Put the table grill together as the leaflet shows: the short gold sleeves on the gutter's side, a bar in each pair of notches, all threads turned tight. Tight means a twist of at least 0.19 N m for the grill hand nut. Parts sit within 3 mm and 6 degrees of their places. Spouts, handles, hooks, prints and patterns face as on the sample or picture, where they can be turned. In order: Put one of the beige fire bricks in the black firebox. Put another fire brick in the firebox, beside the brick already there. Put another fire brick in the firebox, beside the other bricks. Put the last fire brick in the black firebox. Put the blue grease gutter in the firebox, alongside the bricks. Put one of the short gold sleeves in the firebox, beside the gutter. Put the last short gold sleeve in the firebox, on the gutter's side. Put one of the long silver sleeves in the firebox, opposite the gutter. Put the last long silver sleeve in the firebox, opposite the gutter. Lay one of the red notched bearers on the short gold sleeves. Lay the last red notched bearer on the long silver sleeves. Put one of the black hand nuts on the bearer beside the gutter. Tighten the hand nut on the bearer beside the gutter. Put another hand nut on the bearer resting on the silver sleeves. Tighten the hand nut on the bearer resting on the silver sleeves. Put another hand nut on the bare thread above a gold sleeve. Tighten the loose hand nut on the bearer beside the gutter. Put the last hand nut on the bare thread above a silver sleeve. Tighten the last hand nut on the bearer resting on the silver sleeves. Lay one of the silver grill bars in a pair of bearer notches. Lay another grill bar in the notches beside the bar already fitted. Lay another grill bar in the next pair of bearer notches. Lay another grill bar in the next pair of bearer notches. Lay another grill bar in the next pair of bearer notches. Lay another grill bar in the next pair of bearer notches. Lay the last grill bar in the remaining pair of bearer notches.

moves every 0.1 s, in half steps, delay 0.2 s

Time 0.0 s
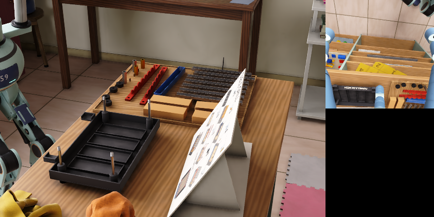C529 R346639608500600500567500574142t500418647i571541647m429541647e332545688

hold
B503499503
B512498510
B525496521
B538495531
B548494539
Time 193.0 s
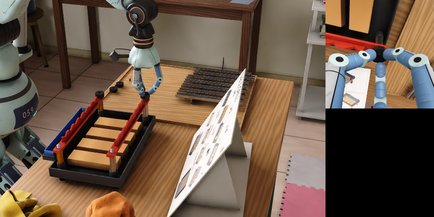C529 R485666577501600500561500580015t500485645i513507645m486510646e414564609

R498504499502612501500t500508496i488493493m512491493
R497504500500612500500t500509496i487493493m514490492
R497504500500612500500t500510495i486492491m514490491
R497504500502614501500t500511495i485492491m515489491
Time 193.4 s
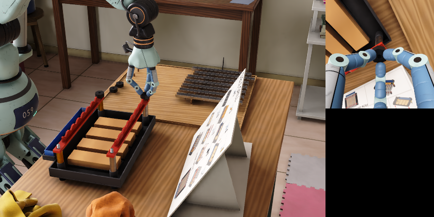C529 R485666577501600500600499509015t500485645i513507645m486510646e414564608

R497504500502612501500t500511494i484491490m516488490
R499504502500610500500t500512494i483490490m517488489
R499504502500610500500i483491490
R499504502502612501500
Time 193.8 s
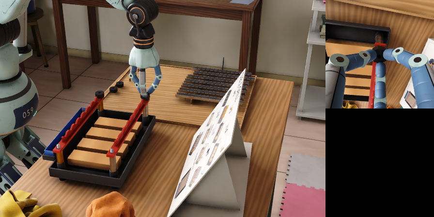C529 R485666577501600500573500431015t500485645i513507645m486510646e414564608

R499504502502612501500
R497504503500612500500
R497504503500612500500t500511494i484491490m516489490
R500504503500612500500
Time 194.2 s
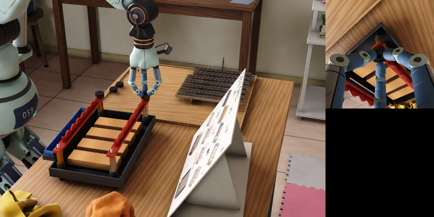C529 R485666577500600500498500400015t500485645i513507645m486510646e414564608

R500504503500612500500
R500504503501610498500
R500504503501612498500
R500504503500614500500
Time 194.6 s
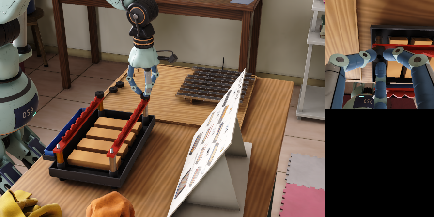C529 R485666577500600499432499427015t500485645i514507645m487510646e414564608

R502504501500606500500
R502504501500564500500
R502504501500522500500
hold
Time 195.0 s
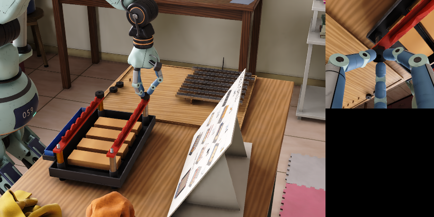C529 R484666577500600500401500510015t500485645i514507645m487510646e414564608

hold
R502500501t500510495i485492491m515490491
R502496501500492500500t500504498i493497496m507494496
R502494501501454498500t500496501i502502500m498499500
R502494501501412498500t500493501i506504501m494501501
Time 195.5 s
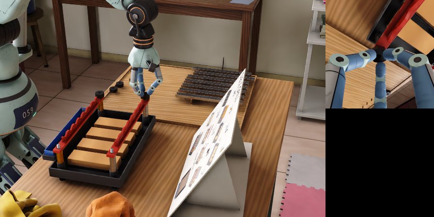C529 R484666577500600500402500520015t500485645i514507645m487510646e414564609

R500496500500392500500t500492502i506503501m493503501
R500500500499388502500t500496501i504502501m495502501
R500502500500388500500m498501500
R500502500500388500500
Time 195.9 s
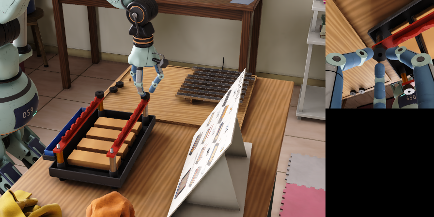C529 R485665577500600500406500467025t500479646i518510646m482510646e414563609

R498500499500388500500
R500500500500388500500
R500500500500388500500
R500500500500390500500
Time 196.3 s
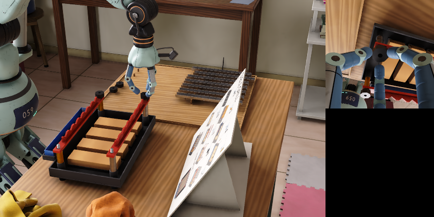C529 R485666577500600500452500412028t500478647i519511647m480511646e414563609

R500500500500388500500
R500500500500388500500
R500500500499388502500
R500500500499388502500
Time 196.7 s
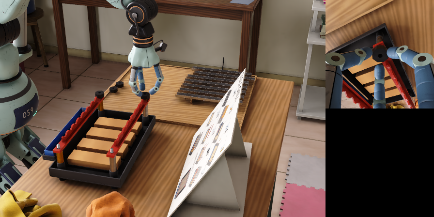C529 R485666577501600500543500410029t500478647i519511647m480511646e414563609

R500500500502388501500
R500500500502388501500
R501500498500388500500
R500500500500390500500
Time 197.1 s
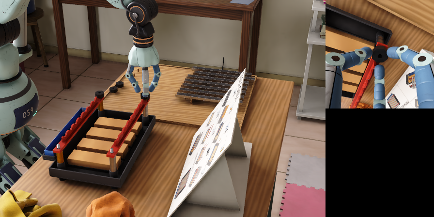C529 R485665577500600500596500471029t500478647i519511647m480511646e414564609

R500500500500390500500
R500500500500388500500
R500500500500388500500
R500500500500388500500
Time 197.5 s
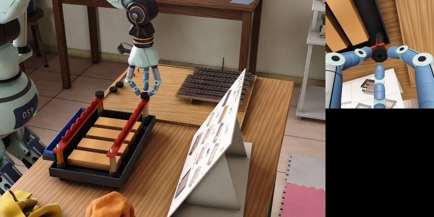C529 R485665577500600500586500551029t500478647i519511647m480511646e414564608

R500500500500388500500
R500500500500390500500
R500500500500388500500
R500500500498388499500
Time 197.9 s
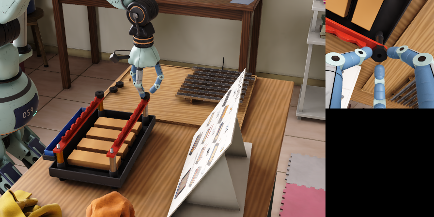C529 R485665577500600500519500598029t500478647i519511647m480511646e414564608

R500500500498388499500
R500500500500396500500
R500500500500434500500
R500500500500476500500
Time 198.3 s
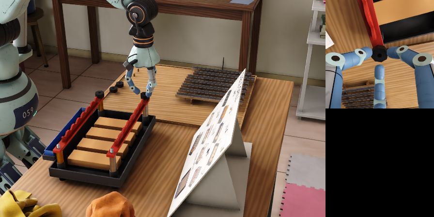C529 R485666577500600500449500586029t500478647i519511647m480511646e414563609

hold
hold
R500506500t500506500i496498500m504498500
R500510500500508500500
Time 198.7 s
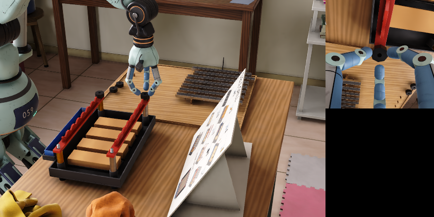C529 R485665577500600500419500559029t500478647i519511647m480511646e414564609

R500508500500546500500i496498500m504498500
R500502500500588500500t500504498i495497498m504498498
R500502500500608500500t500505497i493496496m506496497
R500502500500612500500t500507497i492496496m506496497
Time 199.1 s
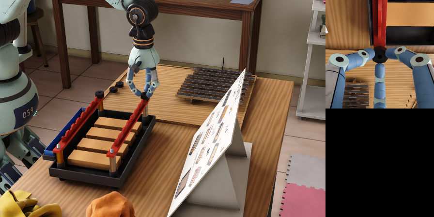C529 R485667577500600500435500576021t500482647i517510647m484510647e414564608

R500504500500612500500m506496498
R500504500500614500500t500505498i493496497m506495497
R500504500502614501500t500506498i492496497m507495497
R500504500502614501500i491495496m508494496
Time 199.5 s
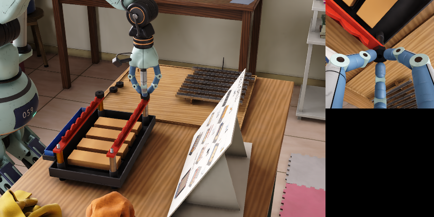C529 R485666577501600499512501599015t500486645i514508645m486509645e414564609

R499504502500614500500t500507497i490495495m509493495
R499506502500614500500t500508496i488494494m510493494
R499506502500614500500t500509496m512492494
R499506502500612500500i487493493m513492493
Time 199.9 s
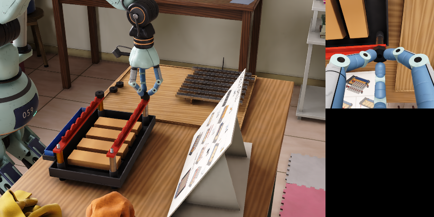C529 R485666577500600499575500566015t500486646i514508646m486509646e414564608

R499506502501614498500t500511495i485492492m514491492
R499506502501614498500t500510495i486492492m513491492
R499506502502614501500i487493493m512492493
R500506500502614501500t500509496
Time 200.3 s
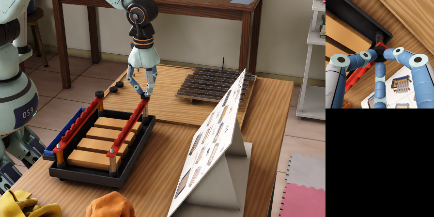C529 R485666577501600500598499478015t500486645i514508646m486509646e414564608

R499506502500614500500t500508496i488493494m511492494
R499506502500614500500
R499506502500614500500i488494494
R500506500500614500500
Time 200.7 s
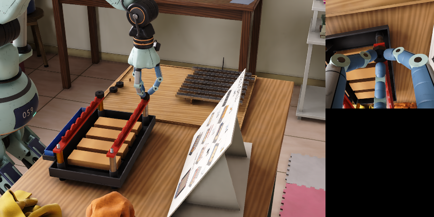C529 R485666577500600500549500413015t500486645i514508646m486510646e414564608

R500506500500614500500
R500506500500614500500
R500506500500614500500
R500506500500612500500
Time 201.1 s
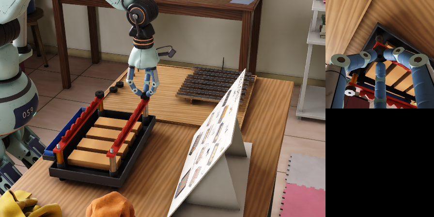C529 R485666577500600500468500405015t500486645i514508646m486509646e414564608

R500506500500612500500
R500506500500614500500
R500506500500614500500
R500506500500606500500
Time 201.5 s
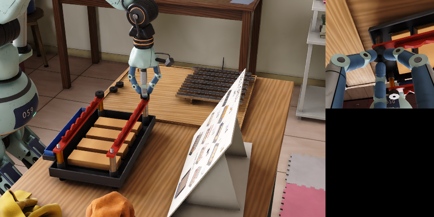C529 R485666577500600500408500460015t500486645i514508646m486509646e414564608

R500506500500568500500
R500506500500526500500
hold
hold
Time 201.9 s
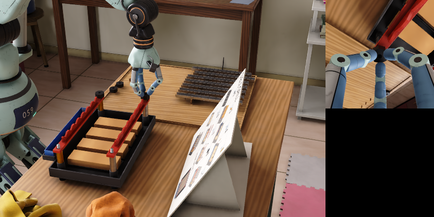C529 R485666577500600500402500520015t500486646i514508646m486509646e414564608

R500500500t500508496i489494494m510493494
R500496500500492500500t500504498i493496496m506495496
R500496500500454500500t500497500i499500499m500499499
R500496500500412500500t500493501i504503501m495502501
R500496500500392500500t500492501i505504501m495503501
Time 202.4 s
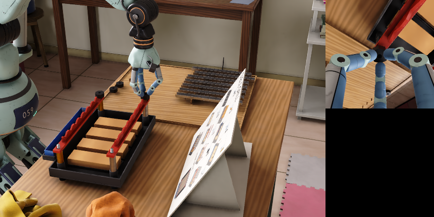C529 R485666577500600500402500518015t500486646i514508646m486509646e414564608

R500498500500390500500t500495501i505503501
R500500500500388500500
R500500500500388500500i501500500m499500500
R500500500500390500500
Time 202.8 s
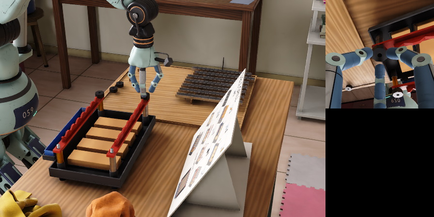C529 R485666577500600500415500448027t500478646i518511647m482511646e414564609

R500500500500390500500
R500502500500388500500
R500502500500388500500
R500500500500388500500
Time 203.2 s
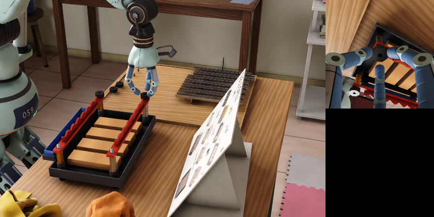C529 R485666577500600500471500404028t500478647i519511647m481511646e414564609

R500500500500388500500
R500500500499388502500
R500500500499388502500
R500500500502388501500
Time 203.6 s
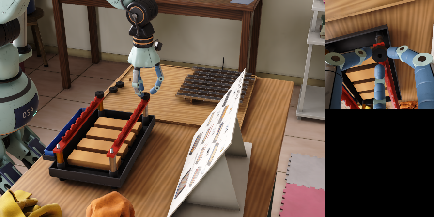C529 R485666577501600500552499414028t500478647i519511647m481511646e414563609

R500500500502388501500
R500500500500390500500
R500500500500388500500
R500500500500388500500
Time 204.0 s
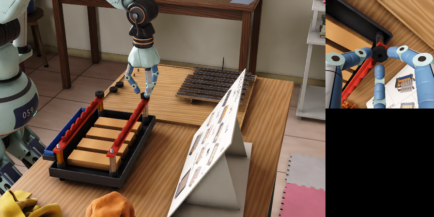C529 R485666577500600500600500491028t500478647i519511647m481511646e414564608

R500500500500386500500
R500500500500388500500
R500500500500388500500
R500500500500388500500
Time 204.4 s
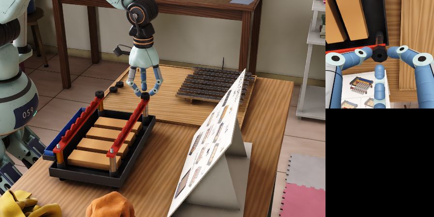C529 R485666577500600500573500568028t500478647i519511647m481511646e414564608

R500500500500390500500
R500500500500386500500
R500500500500388500500
R500500500498390499500
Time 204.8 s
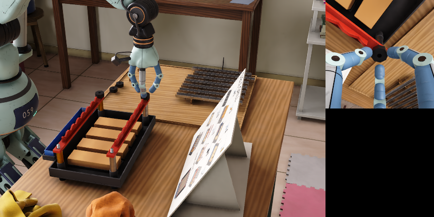C529 R485666577500600500499500600028t500478647i519511647m481511646e414564608

R500500500498398499500
R500500500500434500500
hold
R500500500500496500500
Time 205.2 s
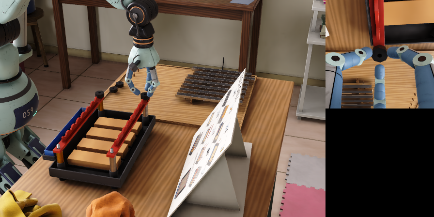C529 R485666577500600500427501568028t500478647i519511647m481511646e414564609

hold
Rt500505500i496498500m504498500
R500506500
R500510500500508500500t500505500i496498500m504498500
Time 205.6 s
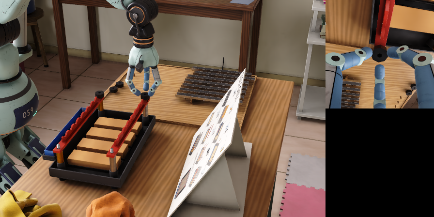C529 R485666577500600500419500559028t500478647i519511647m481511646e414564609

R500506500500546500500t500503498i496498498m504498498
R500502500500588500500t500505498i493496497m507496497
R500504500500610500500t500505498i493496497
R500504500500614500500t500504499i494497498m506495498
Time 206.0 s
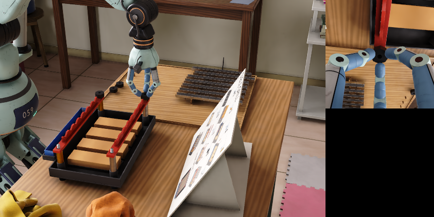C529 R485667577500600500428500570020t500483646i516509647m485510646e414564608

R500504500500612500500t500505498i493496497m507495497
R498506499502614501500i492496496m508494496
R498506499502614501500t500507497i491495495m509493495
R498506499500612500500i490494495
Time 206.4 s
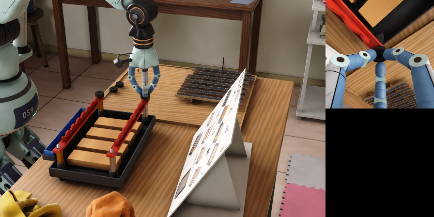C529 R485666577501600500491501600015t500485646i514508646m486509646e414564609

R498506499500612500500t500508496i489494494m511492494
R498506499500614500500t500509496i488493493m512492493
R497506500502616501500i487493493m512491493
R497506500502612501500
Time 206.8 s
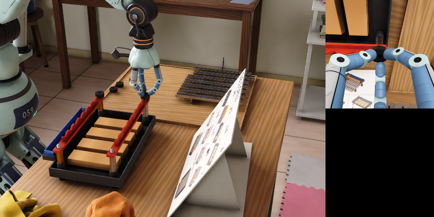C529 R485666577501600500575500566015t500485646i514508646m486509646e414564608

R497506500502612501500i488493493m512492493
R499506502500614500500t500508496
R499506502500612500500m511492493
R499506502502612501500i489493494m511492494
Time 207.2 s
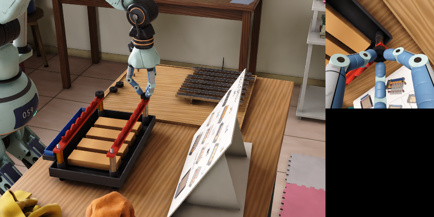C529 R485667577500600500599500488015t500486645i514508646m486510646e414564608

R499506502502614501500
R499506502500612500500
R499506502500612500500
R499506502500614500500
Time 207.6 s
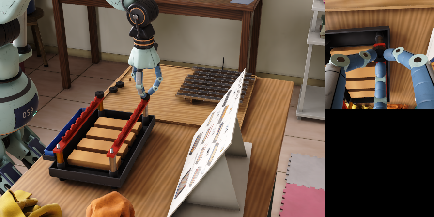C529 R485667577500600500558500418015t500485645i514508646m486510646e414564608

R499506502500614500500
R499506502501612498500
R499506502501614498500
R499506502500616500500
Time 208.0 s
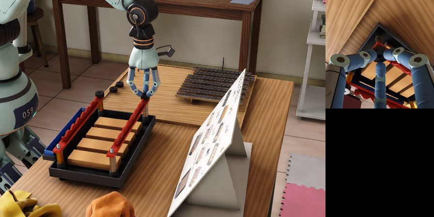C529 R485667577500600499478499402015t500485645i514508646m487510646e414564608

R502506501502614501500
R502506501500612500500
R500506500500614500500
R500506500500606500500
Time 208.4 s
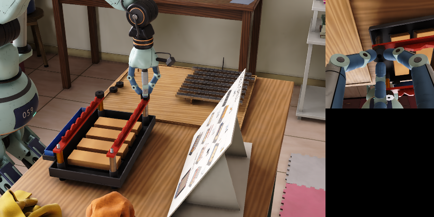C529 R485667577500600500413500451015t500485645i514508646m487509646e414564608

R500506500500568500500
hold
R500506500500504500500
hold
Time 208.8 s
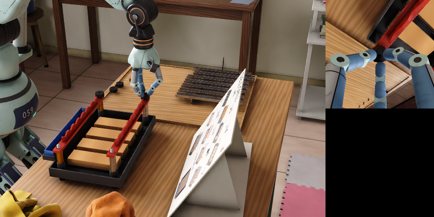C529 R484667577500600500402500518015t500485646i514507646m487509646e414564608

R500504500i488494494
R500500500t500505498i492496496m507494496
R500496500500494500500t500498500i499500499m500499499
R500496500500454500500t500493501i505503501m495502501
R502496501500412500500t500493501i506504501m494502501
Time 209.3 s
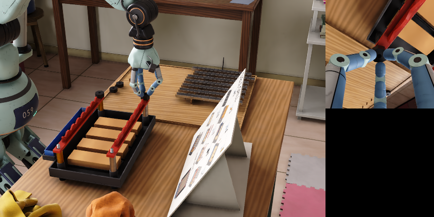C529 R484667577500600500402500520015t500485646i514507646m487509646e414564608

R502498501500392500500
R500500500500390500500
R498500499500388500500m499501500
R500500500500388500500
